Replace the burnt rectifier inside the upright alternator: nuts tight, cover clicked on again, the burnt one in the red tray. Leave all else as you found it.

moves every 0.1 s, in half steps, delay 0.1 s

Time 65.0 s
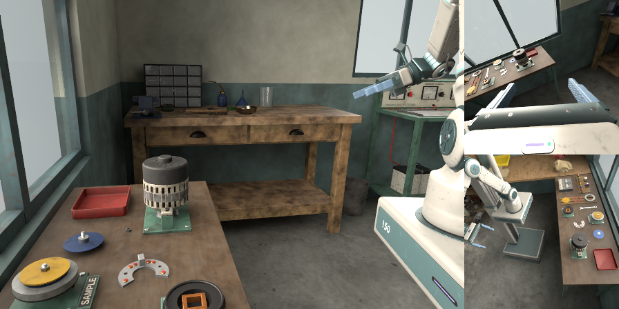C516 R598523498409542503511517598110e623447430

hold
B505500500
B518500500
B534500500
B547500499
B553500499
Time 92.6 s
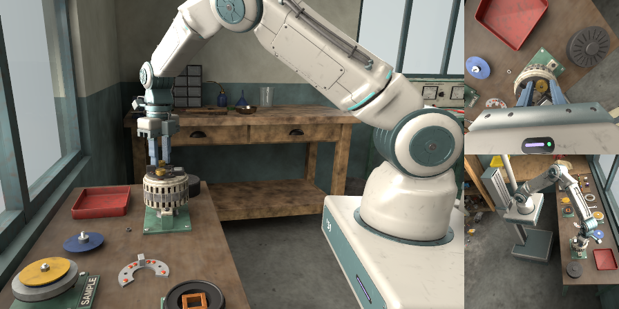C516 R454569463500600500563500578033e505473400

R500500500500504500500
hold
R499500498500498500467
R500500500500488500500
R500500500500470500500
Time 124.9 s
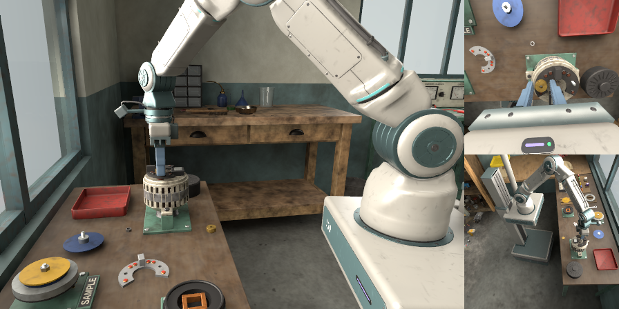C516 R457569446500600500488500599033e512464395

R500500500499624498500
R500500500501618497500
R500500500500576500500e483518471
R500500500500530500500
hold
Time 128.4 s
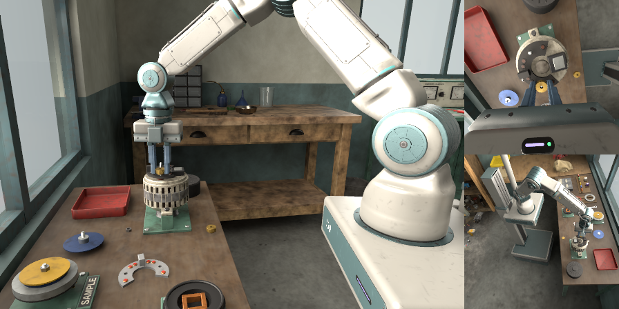C516 R457569446500600500600500509022e529463430

R503502501500374500500
R503502501500374500500
R502502499500374500500
R502502499500384500500e517526544
R503502501500424500500
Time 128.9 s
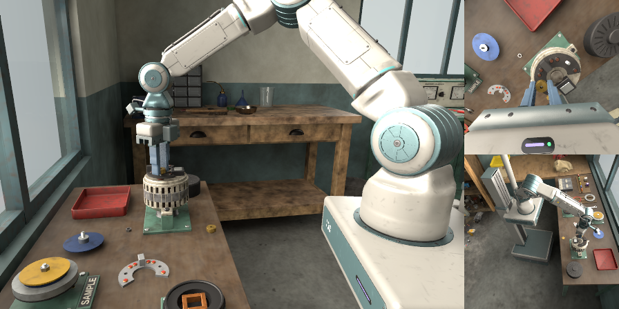C516 R457569446500600500526500596022e534468442

hold
hold
hold
R503502501500518500510
R502502499500542500500
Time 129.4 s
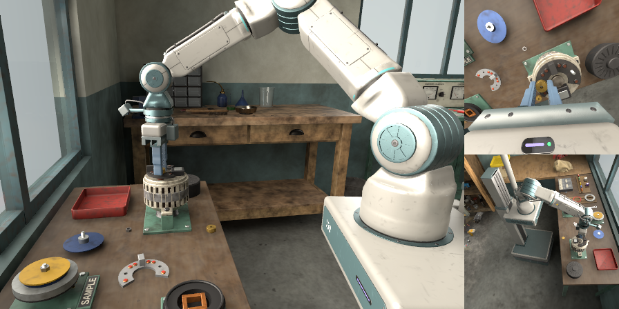C516 R457569446500600500514500599022e535469444

R502502499499578498500
R499500498500608500500
R499500498500624500500
R500500500500626500500
R500498500500626500500
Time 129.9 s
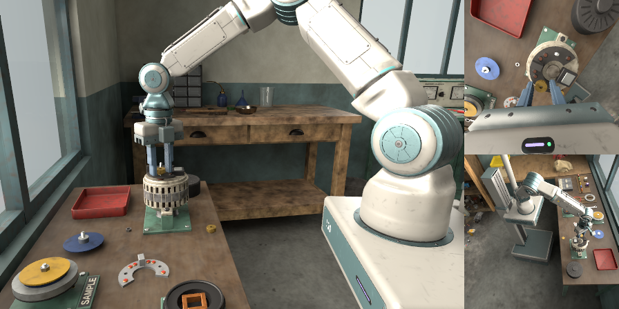C516 R457570446500600500588500547032e532465435

R500498500500624500500
R500500500500624500500
R500500500500626500500
R500500500500626500500
R500500500500626500500
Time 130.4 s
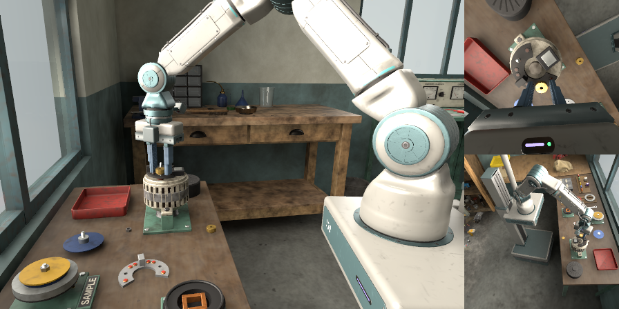C516 R457570446500600500581500441032e528461425

R500500500500626500500
R500498500500624500500
R500500500500624500500
R500500500500626500500
R500500500500626500500
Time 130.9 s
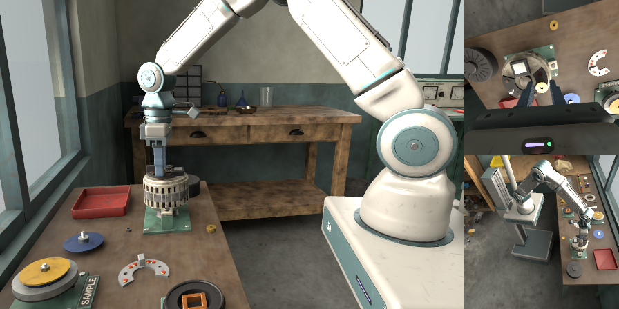C516 R457570446500600500482500402032e523460416

R500500500498626501500e485500474
R500500500498624501500
R500500500499626498500
R499500498499626498500
R499500498500626500500
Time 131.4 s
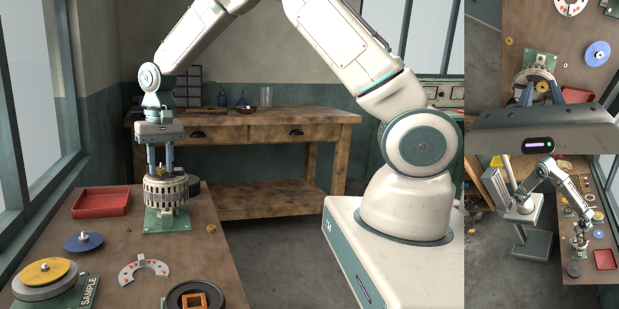C516 R457569446500600500407500463032e520460410

R501500502500624500500
R500500500500624500500
R500500500500626500500
R500500500500618500500
R500500500500576500500
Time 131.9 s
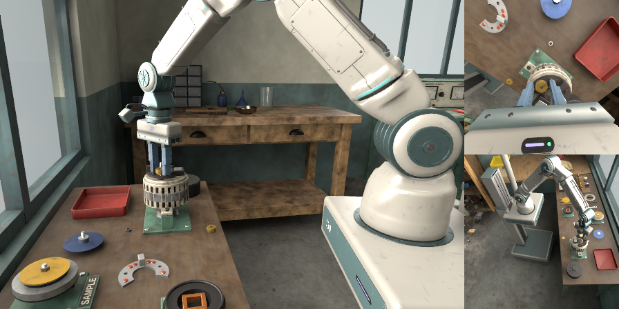C516 R457569446500600500426500567032e515462400

R500500500
hold
hold
R500500500500486500467
R500498500498466501500
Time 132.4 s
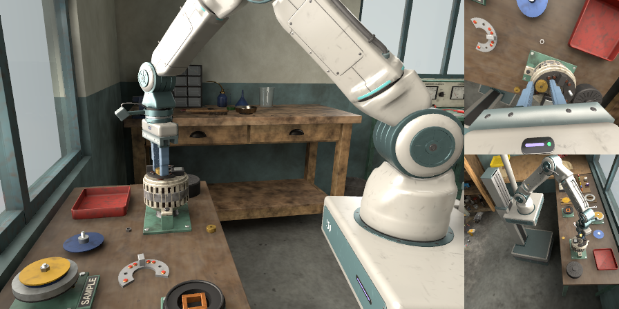C516 R457569446500600500442500582031e514463398

R500498500498430501500
R500498500500396500500
R500498500500378500500
R500498500501374502500
R500498500501374502500
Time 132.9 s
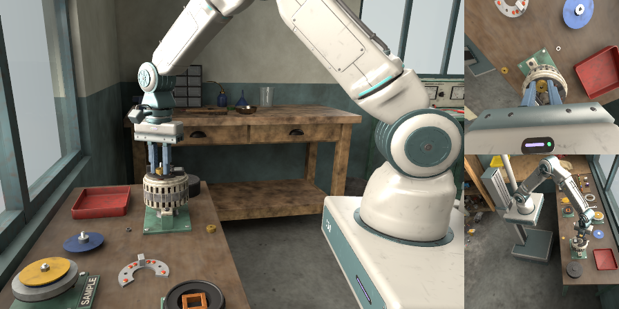C516 R457569446500600500401500517022e517461403

R500498500501374502500
R501498502500374500500
R501498502500374500500
R501498502501376502500
R500500500501376502500e522498541
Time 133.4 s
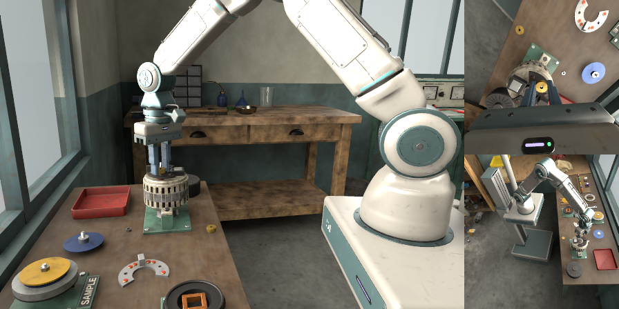C516 R457569446500600500442500418022e521460412

R500500500500374500500
R502500499500374500500
R503500501500374500500
R503500501500374500500
R501500502500374500500
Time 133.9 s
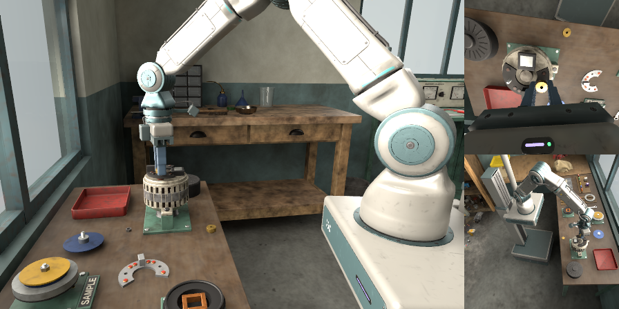C516 R457569446500600500558500419022e527461424

R501500502500376500500
R501500502501376502500
R501500502501374502500
R501500502500374500500
R500500500500374500500
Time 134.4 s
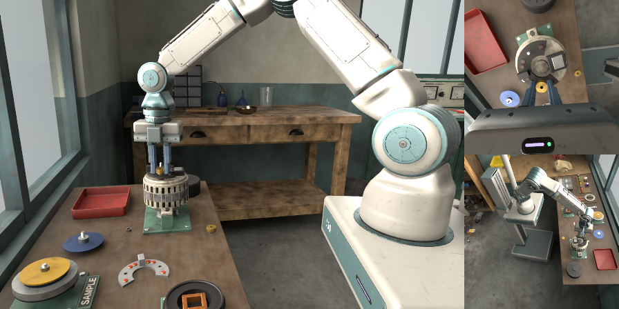C516 R457569446501600500599499517022e530464433

R500500500501374502500
R500500500500374500500
R502500499500376500500
R500500500500384500500
R502496499498424501500
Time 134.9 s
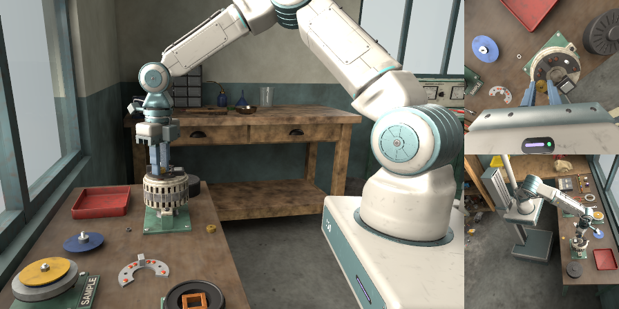C516 R457569446500600500530500595022e534468442

R500494500
R500494500500496500500
hold
hold
hold
R507480496500508500500
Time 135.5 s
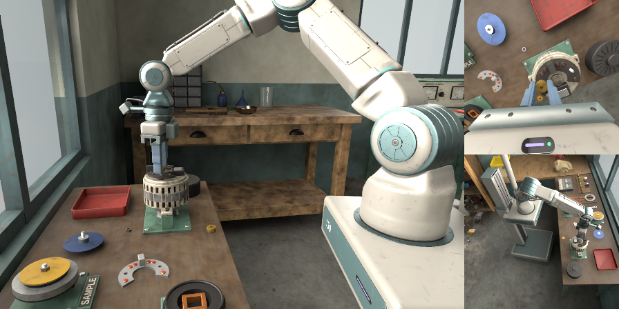C516 R457568446500600500517500599022e535468443

R514462486500518500500
R538460460500540500500
R559476437500562500500
R575510421499578498500
R577542418499588498500
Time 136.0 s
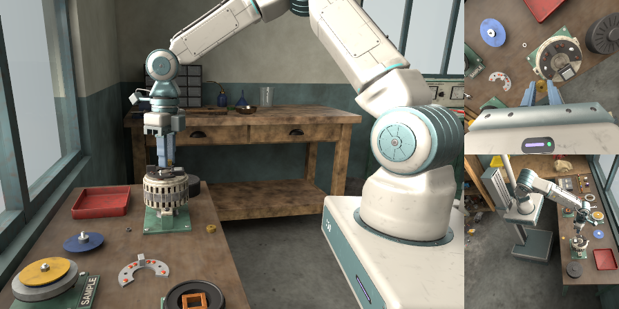C516 R464562439500600500543500590022e541459435

R568578429499592498500
R553600443500592500500
R537618461500592500500
R524624475500592500500
R513612484500580500500
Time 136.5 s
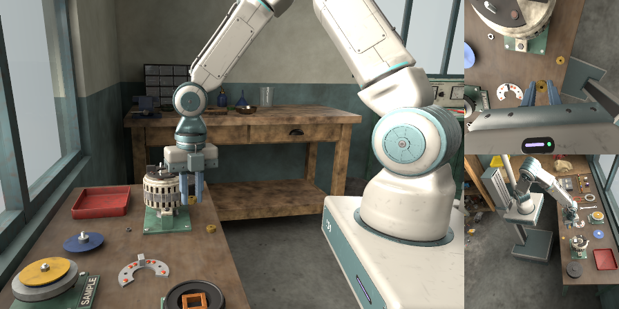C516 R481586421500600500597500524022e531457423

R507592493500564500500
R502564499500540500500
R500542500
R500520500
hold
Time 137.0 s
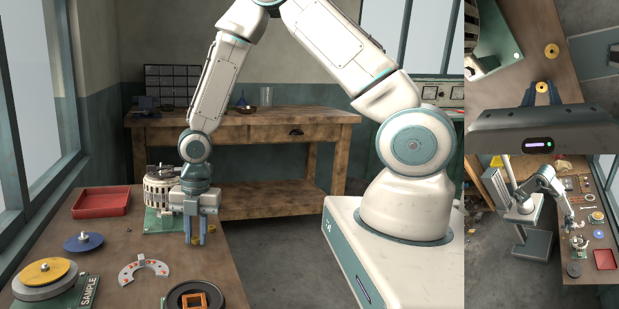C516 R482604420500600500599499485022e520465421

R500504500500500500500
hold
R500500500
hold
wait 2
R500500500500500500514
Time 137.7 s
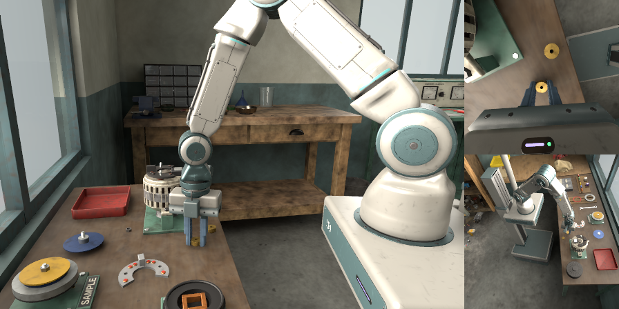C516 R482604420500600500599500485022e519465420

hold
hold
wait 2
R500484500500506500500
R500466500500516500500
R498452501500544500500
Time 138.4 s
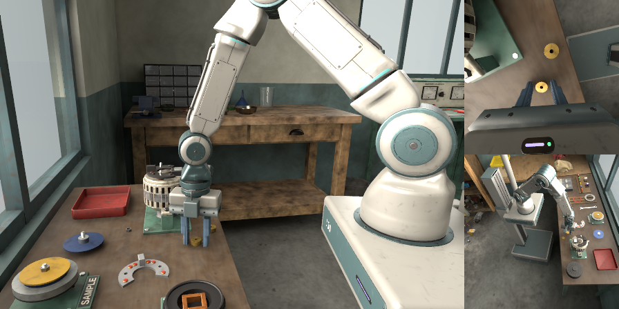C516 R482603420500600500599500483036e520465420

R498448501500576500500
R495442503500600500500
R494438506500612500500
R492436510500618500500
R488438515499620498500
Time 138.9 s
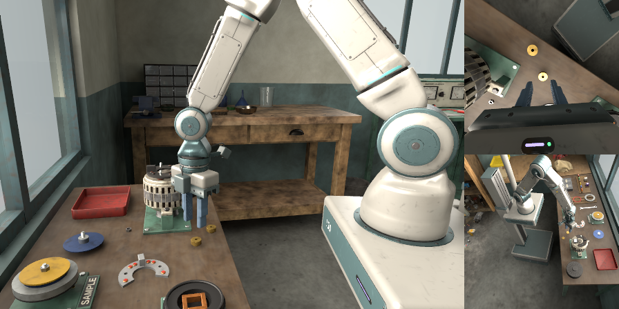C516 R481588421500600500557500418036e528454410

R483440518497620499500
R481442522498618501500
R477444527500618500500
R475448531499620498500
R473454532497616495500
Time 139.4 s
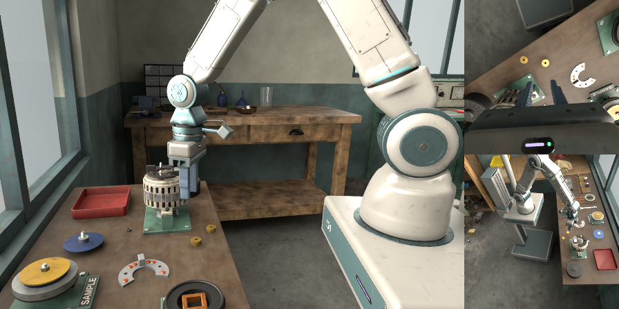C516 R477574426500600500465500406036e532450402

R473460532492610491500
R474468529481600489500
R474472527471592488500
R473476525463586491500
R468480524462582497500
